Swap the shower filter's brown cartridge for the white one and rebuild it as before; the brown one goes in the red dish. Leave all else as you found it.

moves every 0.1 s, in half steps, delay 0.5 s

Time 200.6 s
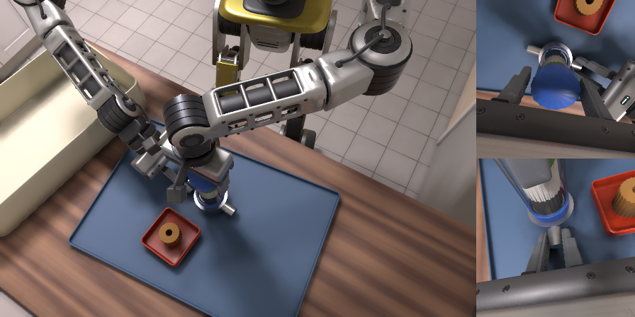C564 R470689326562565456442500419020e397623404 L479666320500600500409500541071e547609343

L500500500500386500500
L500500500499386501500
L500500500499386501500
L500500500501386501500
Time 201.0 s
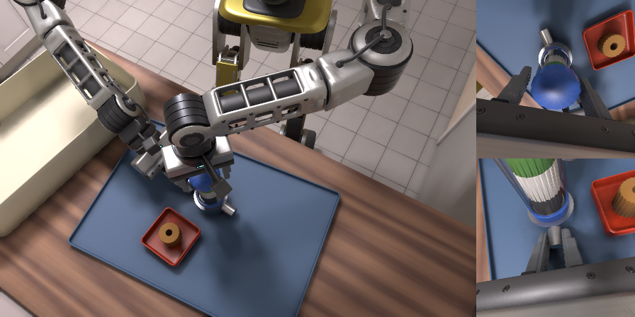C564 R470689326562565456442500419020e397623404 L479666320500600500409500459071e547609343

L500500500501386501500
L500500500500386500500
L500500500500386500500
L500500500500386500500
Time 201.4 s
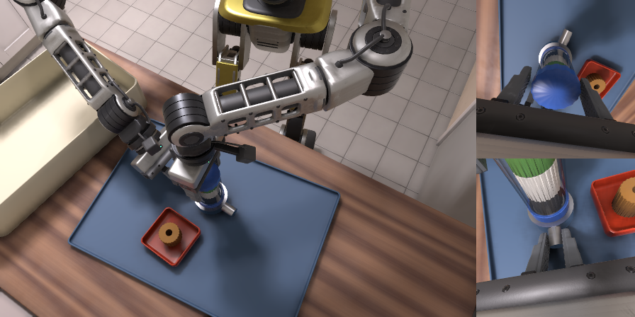C564 R470689326562565456442500419020e397623404 L479666320500600499469499405071e547609343

L500500500500386500500e497506500
L499500499500386500500
L500500500500384500500
L500500500500384500500
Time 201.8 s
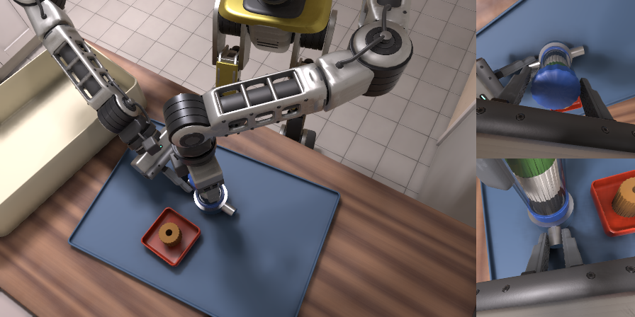C564 R470689326562565456442500419020e397623404 L479666320500600500549500413071e547609343

L500500500500390500500
L500500500500414500500
L500500500500442500484
L500500500500470500500
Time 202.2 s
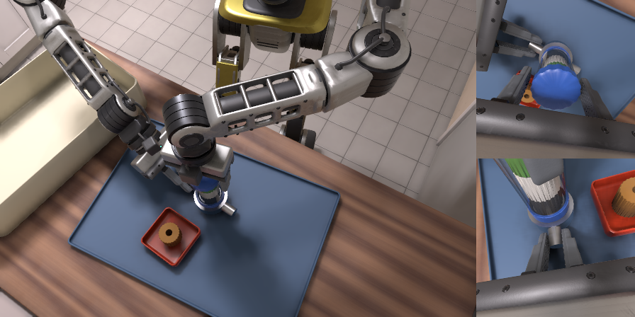C564 R470689326562565456442500419020e397624404 L479666319500600500598500478071e547610343

L500500500500498500500
L500500500500542500500
L500502500500582500500
L500502500499602499500
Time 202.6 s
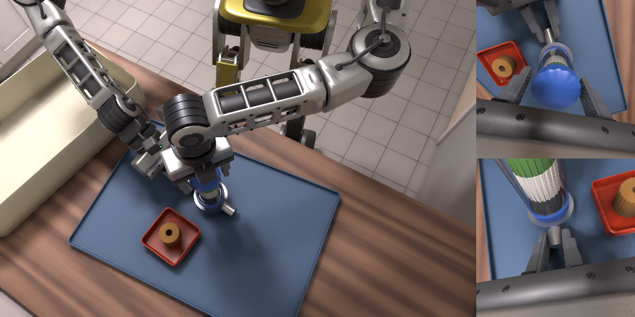C564 R470689326562565456442500419020e397624404 L479666320500600500588500547071e547610343

L500502500499604499500
L500502500500604500500
L500502500500604500500
L500502500499606499500
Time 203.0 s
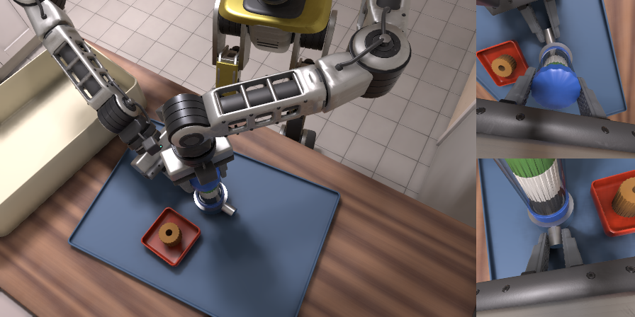C564 R470689326562565456442500419020e397624404 L479666320500600500590500543059e547610343

L500502500499606499500
L500502500499604499500
L500502500500604500500
L499502499500606500500
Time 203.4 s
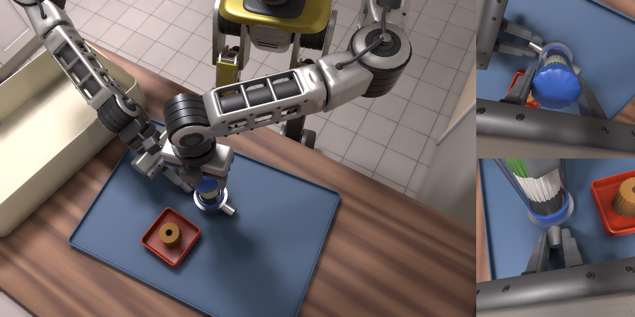C564 R470689326562565455442500419020e397624404 L479666320500600500592500461059e547610343

L499502499500606500500
L500502500497604500500
L500502500497604500500
L499502499500604500500
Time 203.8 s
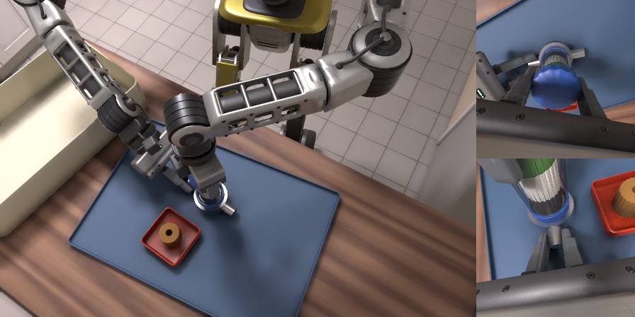C564 R470689326562564455442500419020e397624404 L479666320500600500539500408059e547610343

L499502499500604500500
L500502500499606501500
L500502500499606501500
L500502500500604500500
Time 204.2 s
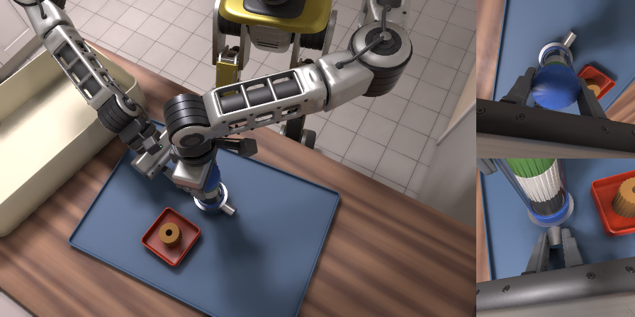C564 R470689326562565455442499419020e397624404 L479666320500600500464500407059e547609343

L497502500500604500500
L499502501499606501500
L499502501499600501500
L500502500500570500500
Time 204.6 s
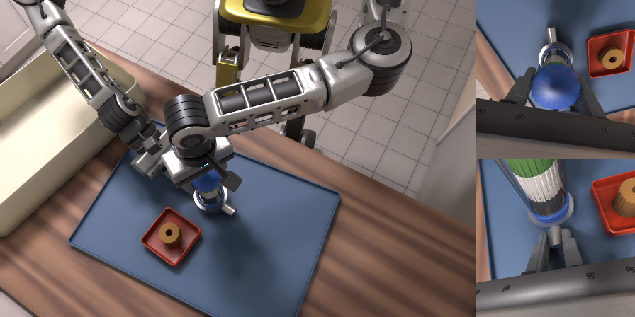C564 R470689326562565455442499419020e397623404 L479666320500600500409500458059e547609343

L500502500500538500490
L501502501500522500500
L501502501500518500500
hold
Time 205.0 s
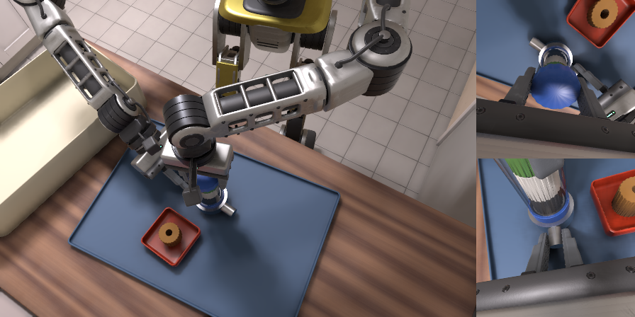C564 R470689326562565455441500419020e397623404 L479666320500600500402500522060e547609343

hold
R500500500499494501514 L501502501501512499517
hold
hold
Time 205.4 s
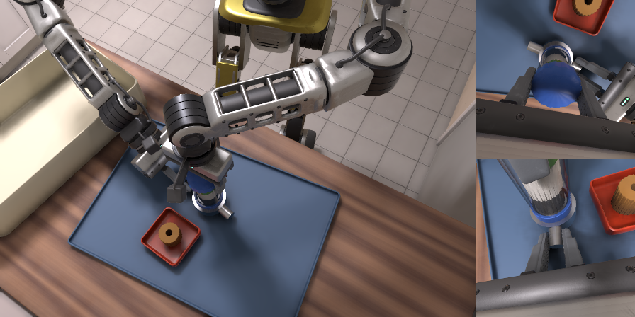C564 R470689326561564454440501420021e397623404 L479666320499600500413499550059e547609343

hold
hold
hold
R496478501 L501470499500500500524
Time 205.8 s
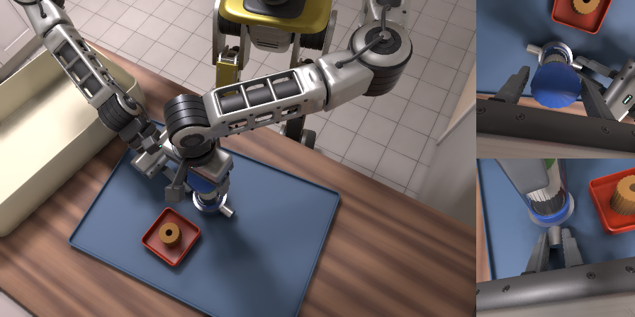C564 R469689326562564454440500420034e397623404 L479666320499600500415499553076e547609343

R490454507 L501440501500498500534
R485434519 L511424512
R481428532e474452533 L523428528
R476428550e466448554 L545446548
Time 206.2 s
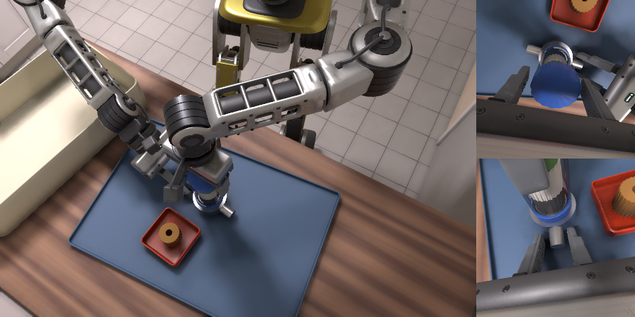C564 R470689326562564455442500419035e397624404 L479666320500600500417499555076e547609343

R471432566500500500540e464458572 L562468568
R469436575500500500540 L571480579
R469438578500500500540 L568480579
R477450566500500500540 L557484564
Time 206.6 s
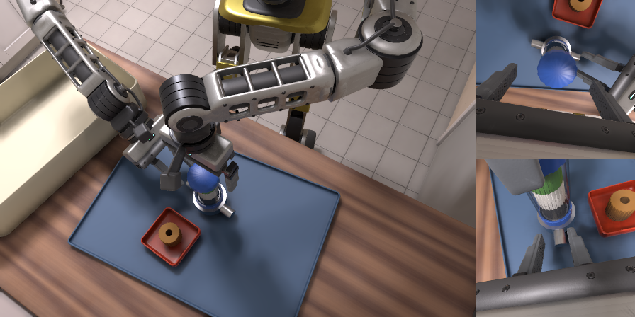C564 R467678329562564455442500419035e394619407 L480654321500600500416500554110e549604343

R483464546500498500533 L541490547
R491482522 L523496525
R497494508
hold
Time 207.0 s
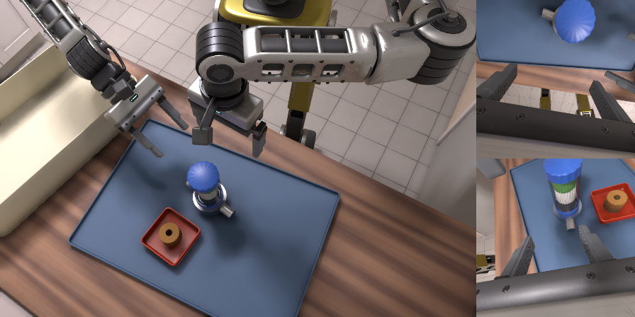C564 R461664343562564455441500419075e387610422 L493647336499600500416500555110e563600341

hold
hold
hold
hold
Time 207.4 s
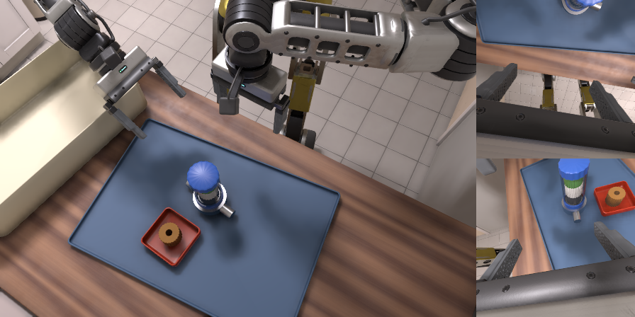C564 R458657351562564455442499419110e384607435 L501645344500600500416500555110e573599342

hold
hold
hold
hold
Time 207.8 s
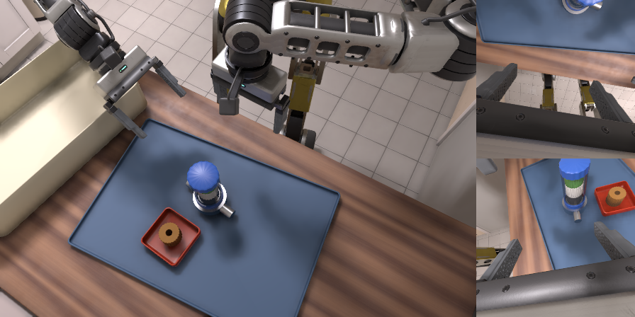C564 R458657352562564455442499419110e384607435 L501645344500600500416500555110e573599342

hold
hold
hold
hold
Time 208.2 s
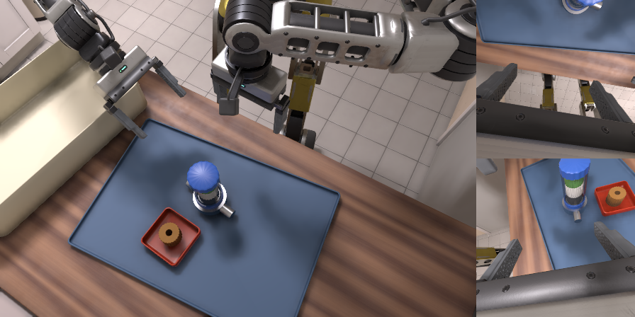C564 R458657352562564455442499419110e384607435 L501645344500600500416500555110e573599342

done
